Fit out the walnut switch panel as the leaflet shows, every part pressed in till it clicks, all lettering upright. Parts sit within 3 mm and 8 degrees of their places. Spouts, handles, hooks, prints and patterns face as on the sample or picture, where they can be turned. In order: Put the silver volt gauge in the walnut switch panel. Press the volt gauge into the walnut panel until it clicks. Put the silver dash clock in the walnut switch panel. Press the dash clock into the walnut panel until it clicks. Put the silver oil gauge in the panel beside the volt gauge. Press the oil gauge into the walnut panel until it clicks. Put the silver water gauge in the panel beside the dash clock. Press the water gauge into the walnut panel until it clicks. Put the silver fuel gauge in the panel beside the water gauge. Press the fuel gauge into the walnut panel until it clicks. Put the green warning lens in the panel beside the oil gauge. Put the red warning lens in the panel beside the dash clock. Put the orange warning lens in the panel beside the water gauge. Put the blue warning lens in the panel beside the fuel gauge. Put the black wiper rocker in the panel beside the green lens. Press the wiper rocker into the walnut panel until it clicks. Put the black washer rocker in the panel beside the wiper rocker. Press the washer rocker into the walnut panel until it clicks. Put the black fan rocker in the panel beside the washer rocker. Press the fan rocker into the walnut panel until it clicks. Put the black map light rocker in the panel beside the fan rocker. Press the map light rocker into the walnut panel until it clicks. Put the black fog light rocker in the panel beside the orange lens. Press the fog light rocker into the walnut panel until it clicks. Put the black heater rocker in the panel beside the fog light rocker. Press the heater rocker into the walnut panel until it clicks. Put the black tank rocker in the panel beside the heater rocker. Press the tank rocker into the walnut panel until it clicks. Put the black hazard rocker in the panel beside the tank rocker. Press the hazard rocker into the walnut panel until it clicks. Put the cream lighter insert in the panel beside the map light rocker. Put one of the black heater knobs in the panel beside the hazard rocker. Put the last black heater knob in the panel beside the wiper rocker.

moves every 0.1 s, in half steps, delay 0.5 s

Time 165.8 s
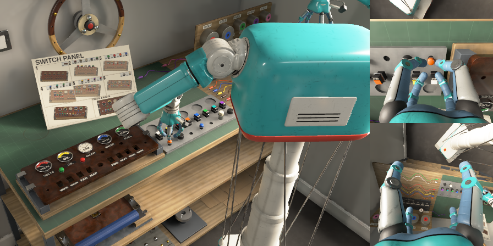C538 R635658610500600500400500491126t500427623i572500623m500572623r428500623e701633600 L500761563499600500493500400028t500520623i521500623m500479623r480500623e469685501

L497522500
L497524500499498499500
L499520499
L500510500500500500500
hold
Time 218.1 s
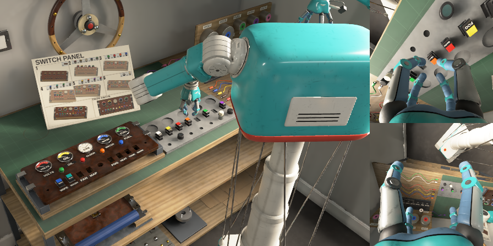C538 R635658611500600500400500491126t500427623i572500623m500572623r428500623e701633600 L523754600503600502424504435034t500524623i524500623m500476623r476500623e478688537

L510506507
L499500499500500500500
hold
hold
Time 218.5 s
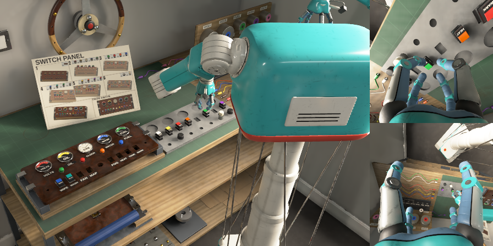C538 R635658611500600500400500491126t500427623i572500623m500572623r428500623e701633600 L538757614501600501424501435034t500524623i524500623m500476623r476500623e494692554

hold
Le510512490
Le520526481
Le528530477
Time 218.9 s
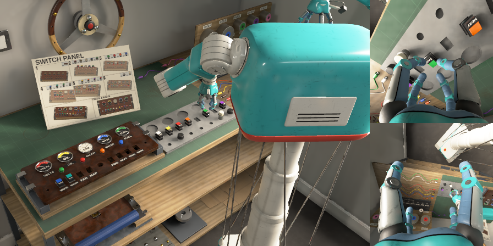C538 R634658610500600500400500491126t500427623i572500623m500572623r428500623e701633600 L541759616501600500424501435034t500524623i524500623m500476623r476500623e499693557

L501496499501500501500e529530478
L500496500e522522485
hold
hold
hold
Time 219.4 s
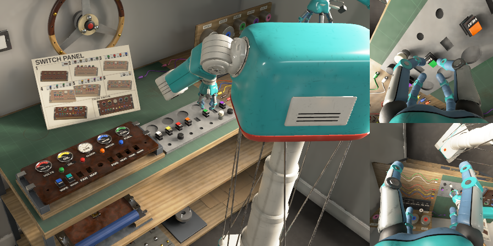C538 R635658611500600500400500491126t500427623i572500623m500572623r428500623e701633600 L541759616502600500424501435034t500524623i524500623m500476623r476500623e501695555

L500514500
L498532504499500501500
L500536503
L501530501
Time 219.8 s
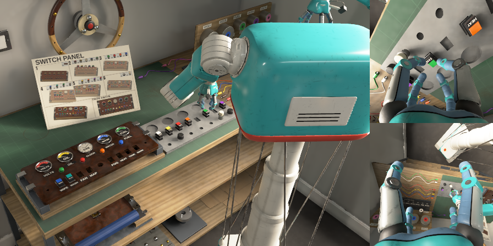C538 R635659611500600500400500491126t500427623i572500623m500572623r428500623e701633600 L541759616501600501424501435034t500524623i524500623m500476623r476500623e505700552

L499518499
hold
hold
L501496499
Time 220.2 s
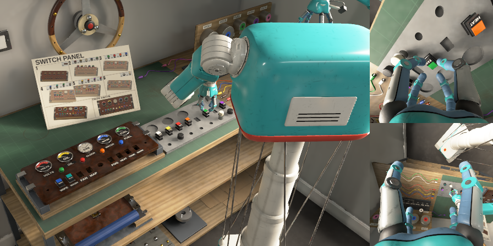C538 R635658610500600500400500491126t500427623i572500623m500572623r428500623e701633600 L540763617501600500424500435034t500524623i524500623m500476623r476500623e506700553

hold
hold
Lt500495500i495500500m500505500r505500500
L500498497
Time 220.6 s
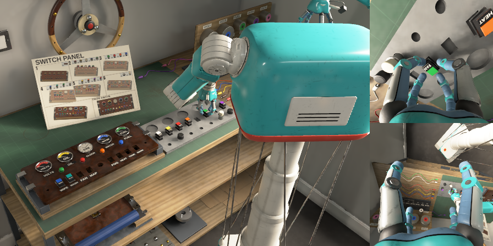C538 R635658611500600500400500491126t500427623i572500623m500572623r428500623e701633600 L540767617500600500424500435034t500524623i524500623m500476623r476500623e508701553

Lt500495500i494500500m500505500r505500500
Lt500495500i494500500m500505500r505500500
Lt500495500i499500500m500505500r505500500
Lt500495500i499500499m500506500r500500499
Lt500495500m500506500r500500499
Lt500500499m500506500
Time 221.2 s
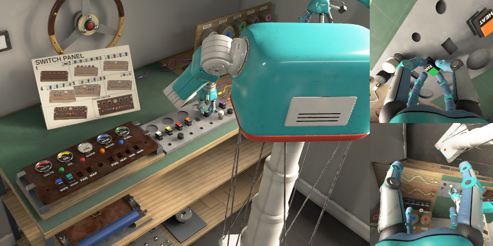C538 R635658611500600500400500491126t500427623i572500623m500572623r428500623e701633600 L541767617500600500424500435026t500520623i521500624m500480623r480500623e508701553

Lt500496498i493500497m500505497r506500498
Lt500490495i485500494m500513493r514500494
L499490499t500484492i478500489m500519488r521500490
L499478499t500484491i477500488m500521487r521500488
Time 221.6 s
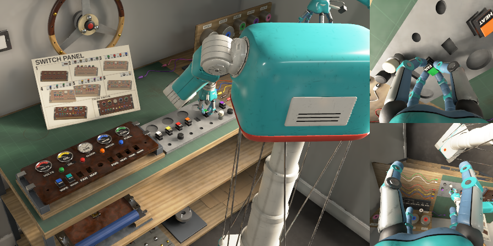C538 R635658611500600500400500491126t500427623i572500623m500572623r428500623e701633600 L541767617500600500424500435016t500515624i521500624m500485624r481500624e508701553

L497458497t500489494i483500492m500515491r515500492
L492440491m500514492r515500493
L474432472
L453436451
L437454436t500488494m500515491r516500492
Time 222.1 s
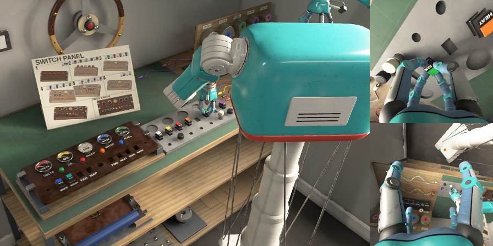C538 R635658611500600500400500491126t500427623i572500623m500572623r428500623e701633600 L540766617500600500424500435013t500513623i519500623m500487623r483500623e507701553

L427476429t500487493i481500491m500518490r518500491
L426486427t500488494i483500492m500515491r516500492
L426488427t500489495m500514492
L426488427i484501493
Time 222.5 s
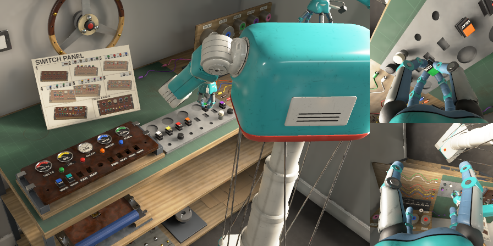C538 R635658611500600500400500491126t500427623i572500623m500572623r428500623e701633600 L538755614500600500424500435013t500513623i519500623m500487623r482500623e502699551

L424488426t500489494
L424490426
L426490427e459464413
L426488427
